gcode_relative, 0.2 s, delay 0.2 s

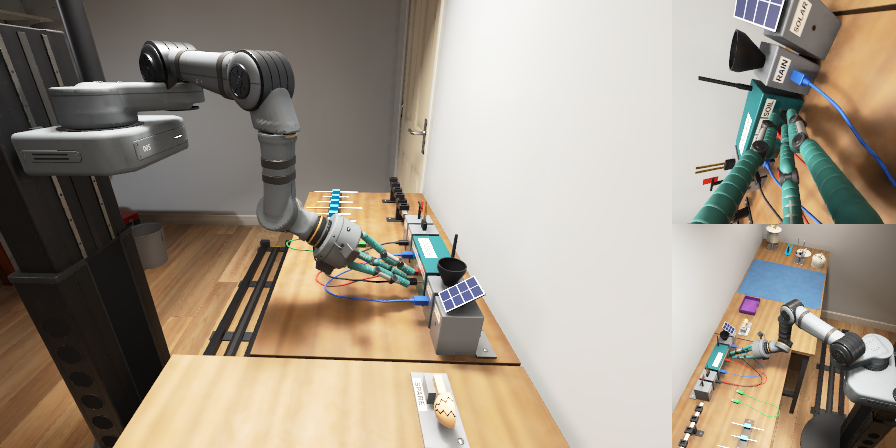R 696 -83 62, 86 3 -51, -20 -89 -40, 15. Base. Camera 578 -666 457, -4 90 -42, 100 5 -1

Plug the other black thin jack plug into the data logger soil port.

G91 G1 X5.1 Y-0.2 Z0.6 A0.0 B0.0 C0.0 S0.0
